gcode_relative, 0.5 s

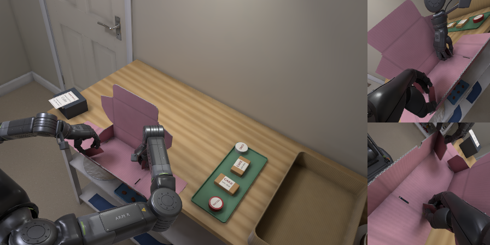R 529 -113 891, 14 -36 -92, 2 93 -36, 13, tips 22 58 115, 22 75 124, 4 97 123, -11 107 121, -27 103 103. L 405 94 956, 10 -6 -99, -95 30 -11, 30, tips 14 -22 124, 23 -72 125, 7 -60 125, -10 -42 59, -22 -41 54. Base. Camera -51 -589 1893, 62 36 -70, 58 -81 9

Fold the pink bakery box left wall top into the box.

T1 G91 G1 X0.1 Y0.8 Z0.1 A0.0 B0.0 C0.0 S0.0
T2 G91 G1 X9.6 Y119.2 Z-4.4 A-16.0 B8.8 C-11.7 S93.4
T2 M100 (thumb) 0.7 22.4 0.1
T2 M100 (index) 0.1 -24.9 -0.2
T2 M100 (middle) -0.6 -28.8 0.7
T2 M100 (ring) 0.1 0.1 3.7
T2 M100 (little) -0.2 -0.1 2.4
